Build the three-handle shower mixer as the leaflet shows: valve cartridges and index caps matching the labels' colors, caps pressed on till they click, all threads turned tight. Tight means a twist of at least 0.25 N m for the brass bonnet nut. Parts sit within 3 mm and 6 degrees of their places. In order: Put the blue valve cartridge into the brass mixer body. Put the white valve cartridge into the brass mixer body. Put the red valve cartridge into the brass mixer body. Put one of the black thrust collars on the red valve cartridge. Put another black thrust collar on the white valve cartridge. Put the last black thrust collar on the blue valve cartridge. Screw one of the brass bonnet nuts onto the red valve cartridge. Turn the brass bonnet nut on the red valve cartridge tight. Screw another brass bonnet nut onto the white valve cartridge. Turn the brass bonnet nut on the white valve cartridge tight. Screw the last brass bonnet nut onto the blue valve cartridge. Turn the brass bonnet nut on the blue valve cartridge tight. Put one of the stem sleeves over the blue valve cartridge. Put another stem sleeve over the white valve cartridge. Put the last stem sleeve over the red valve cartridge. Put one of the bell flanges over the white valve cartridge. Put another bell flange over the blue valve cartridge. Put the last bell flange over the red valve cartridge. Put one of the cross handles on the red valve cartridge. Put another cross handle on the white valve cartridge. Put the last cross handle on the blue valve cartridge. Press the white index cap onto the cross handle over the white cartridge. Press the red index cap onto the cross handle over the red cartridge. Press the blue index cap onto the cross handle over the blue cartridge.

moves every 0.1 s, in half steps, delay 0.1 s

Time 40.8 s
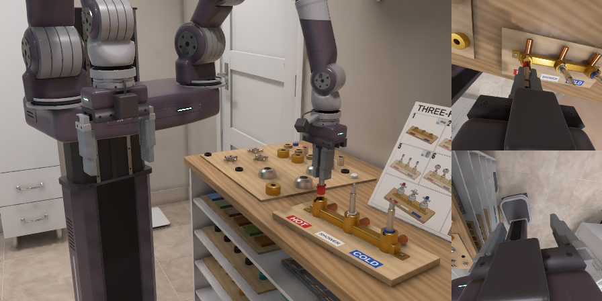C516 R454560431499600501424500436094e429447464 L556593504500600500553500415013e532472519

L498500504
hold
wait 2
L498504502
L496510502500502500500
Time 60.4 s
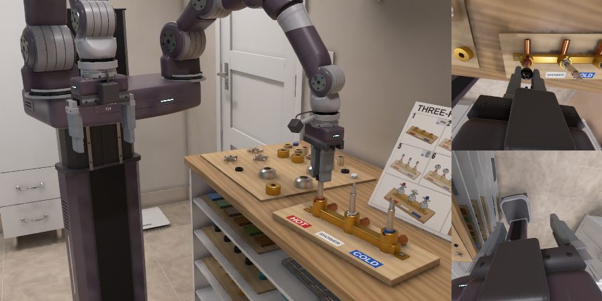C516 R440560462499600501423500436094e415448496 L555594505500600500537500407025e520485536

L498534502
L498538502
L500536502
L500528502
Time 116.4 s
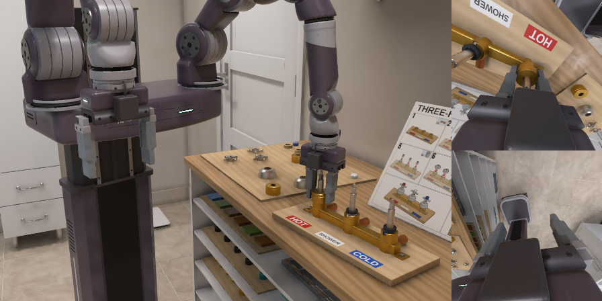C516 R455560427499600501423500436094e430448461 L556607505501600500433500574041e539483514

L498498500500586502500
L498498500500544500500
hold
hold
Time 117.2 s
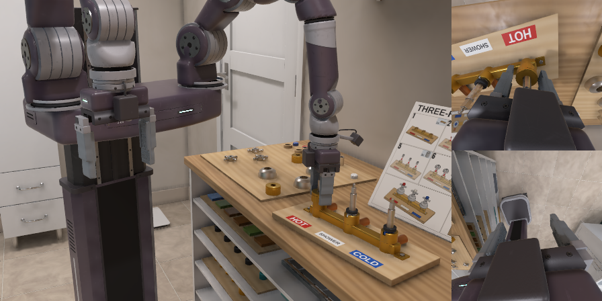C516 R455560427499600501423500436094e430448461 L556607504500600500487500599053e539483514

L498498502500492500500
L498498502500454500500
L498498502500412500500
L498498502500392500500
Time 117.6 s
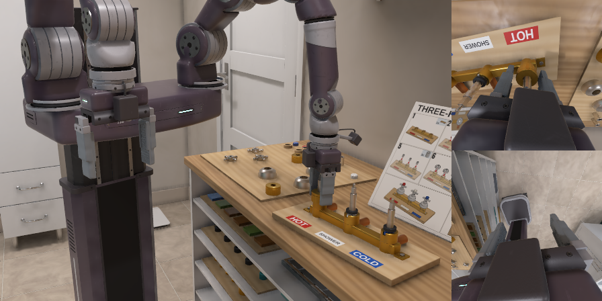C516 R455560427499600501423500436094e430448461 L556607504500600500473500596053e539483514

L498498502500390500500
L498498502500390500500
L498498502502390500500
L498498500502390500500
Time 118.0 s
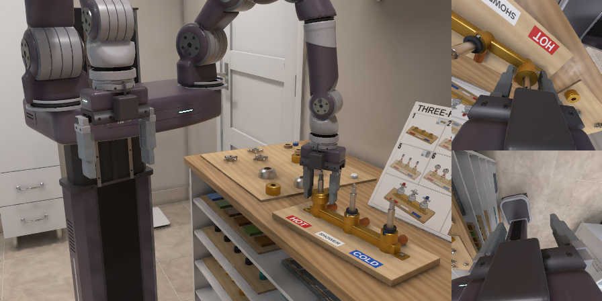C516 R455560427499600501423500436094e430448461 L556607504500600500412500547053e539483515

L498498500500390500500
L498498502500390500500
L500498502500388500500
L500500500500390500500
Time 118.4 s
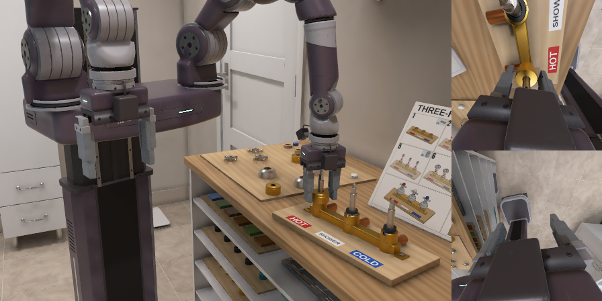C516 R455560427499600501423500436094e430448461 L556607504500600500406500467053e539483515

L498500500500390500500
L498498502500388500500
L498498502502390500500
L498498502502390500500
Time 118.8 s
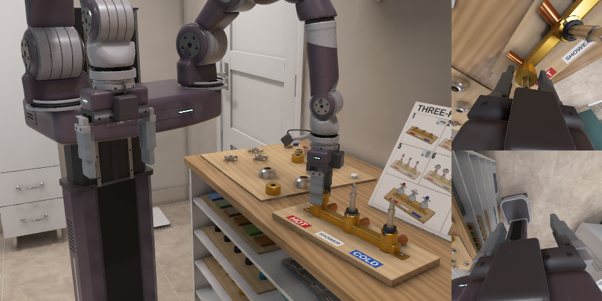C516 R455560427499600501423500436094e430448461 L556607504500600500460500408053e540483515

L498498500500388498500
L498498500500388498500
L498498502500390500500
L498498502500390500500
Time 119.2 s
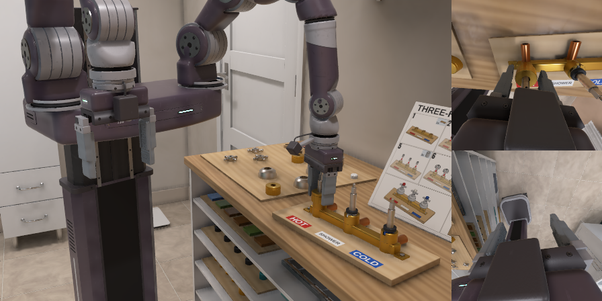C516 R455560427499600501423500436094e430448461 L556607504500600500541500409053e540483514

L498498502500390500500
L498498500500390500500
L498498500500390498500
L498498502500390498500
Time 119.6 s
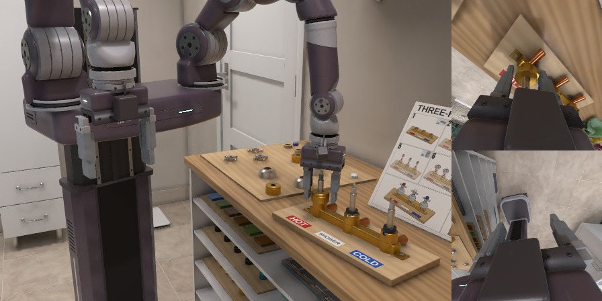C516 R455560427499600501423500436094e430448461 L556607504500600500595500468053e540483514

L498498502500390500500
L498498500500390500500
L500500500502396500500
L498500502502436500500
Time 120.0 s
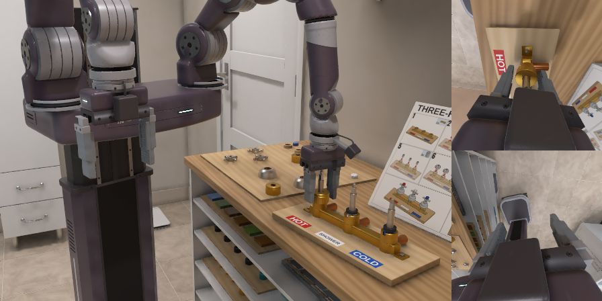C516 R455560427499600501423500436094e430448461 L556607504500600500588500548053e540482514

L498498502500476500500
hold
L500498500500500498460
L500498500500500498460
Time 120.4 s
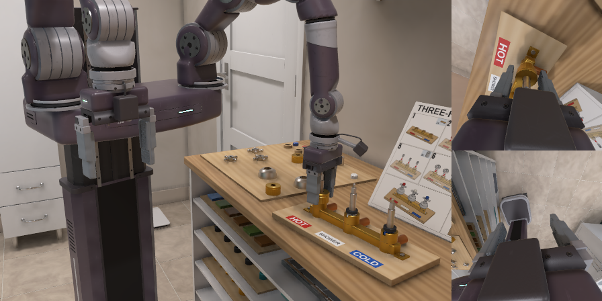C516 R455560427499600501423500436094e430448461 L556607504500600500570500571053e540483514

L498498502500500500460
L498498502500502500490
L498498502500508500490
L498498502500546500490
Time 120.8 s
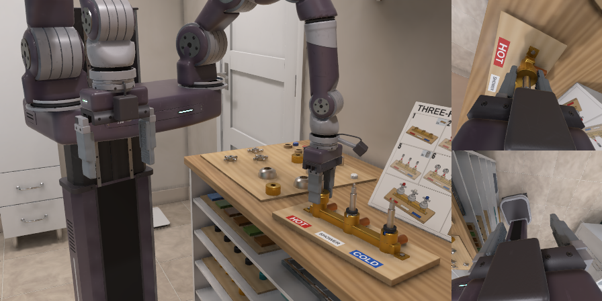C516 R455560427499600501423500436094e430448461 L556607504500600500570500571041e540483514

L498498502500588500500
L498498502498608500500
L498498502498610500500
L498498502500610502500
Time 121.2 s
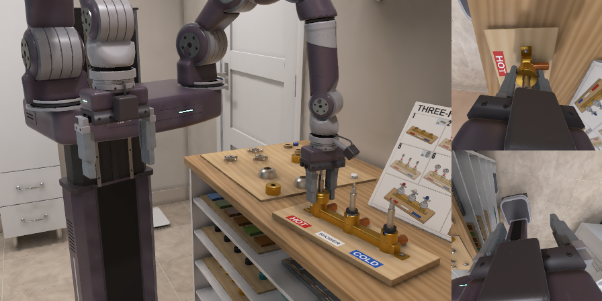C516 R455560427499600501423500436094e430448461 L556607504500600500597500525041e540483514

L498498502500610502500
L500498502500612502500
L500498502500610502500
L500498502500610502500
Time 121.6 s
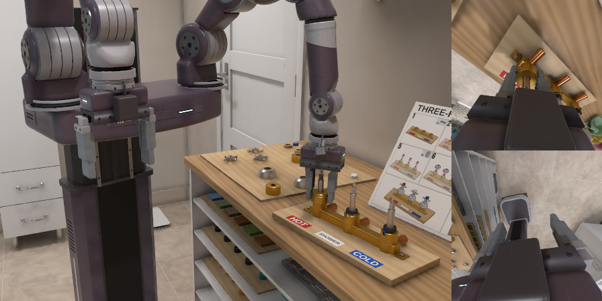C516 R455560427499600501423500436094e430448461 L556607504500600500584500446041e540483514

L500498502500610502500
L500498502500612500500
L500498500500610500500
L500498500500610500500
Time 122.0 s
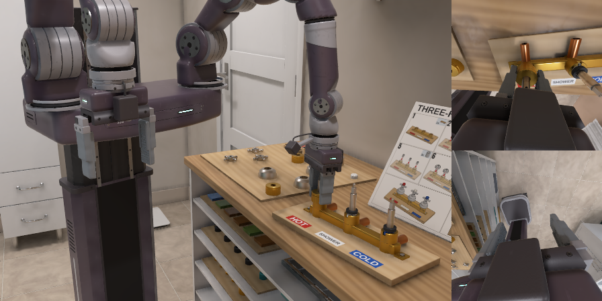C516 R455560427499600501423500436094e430448461 L556607504500600500517500402041e540483514

L500498500500612500500
L500498500500610500500
L500498500500610500500
L500498500500610500500
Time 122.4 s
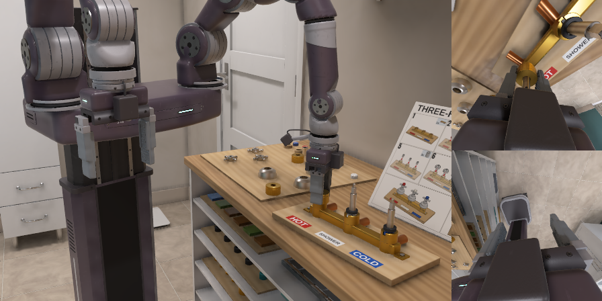C516 R455560427499600501423500436094e430448461 L556607505500600500440500420041e540483514

L500498500500610502500
L500498500500610502500
L500498500500612502500
L498498500500612502500
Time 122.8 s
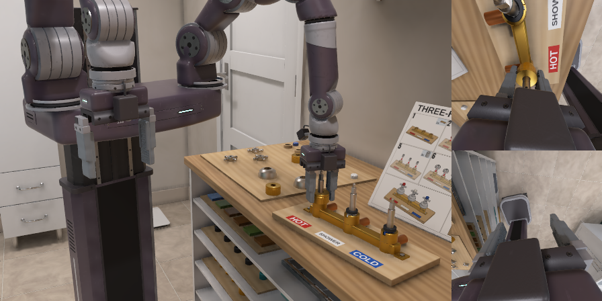C516 R455560427499600501423500436094e430448461 L556607505501600500401501490041e540483514

Re500498500 L498498500500610502500e495502506
L498498500500610502500
L498498500500610502500
L498498500500612502500
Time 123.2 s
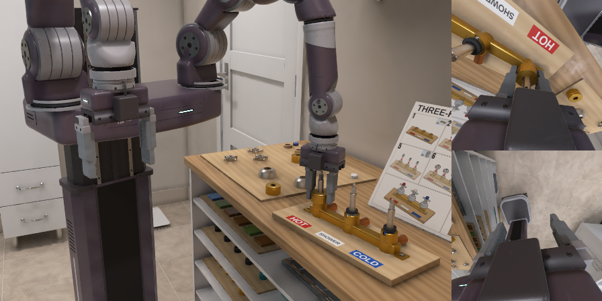C516 R455560427499600501423500436094e430448461 L556607505501600500425501566041e539483514

L498498500500604502500
L498498500500566502500
hold
hold
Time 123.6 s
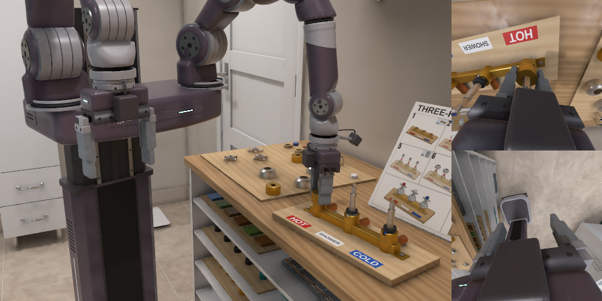C516 R455560427499600501423500436094e430448461 L556607504500600500485500599041e539483515

hold
L498498500500500500512
hold
hold
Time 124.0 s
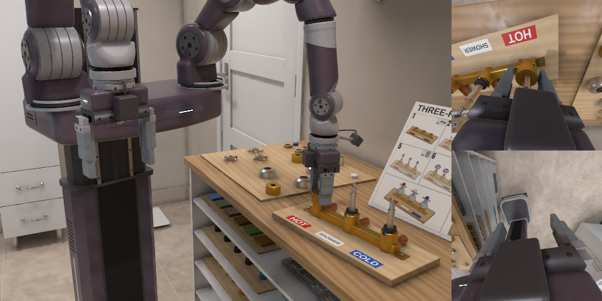C516 R455560427499600501423500436094e430448461 L556607504500600500486500599053e539483514

hold
L498498502500476500500
L498498502500432500500
L498498502500400500500
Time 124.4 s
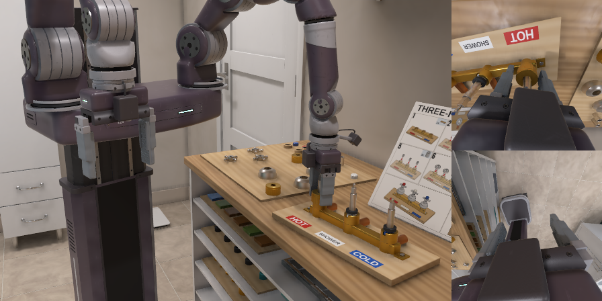C516 R455560427499600501423500436094e430448461 L556607504500600500473500596053e539483514

L498498502502390500500
L498498502502388500500
L498498500500388500500
L500498502500390500500
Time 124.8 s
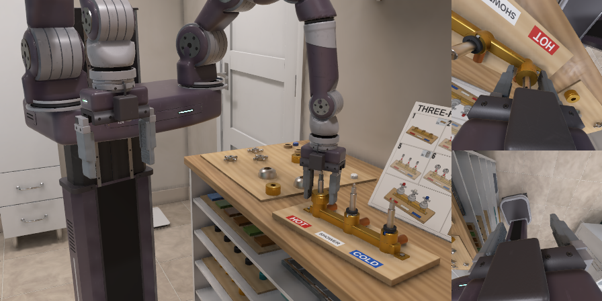C516 R455560427499600501423500436094e430448461 L556607504500600500411500546053e539483514

L500498502500390500500
L498500502500390500500
L498500500502390500500
L498498500502390500500
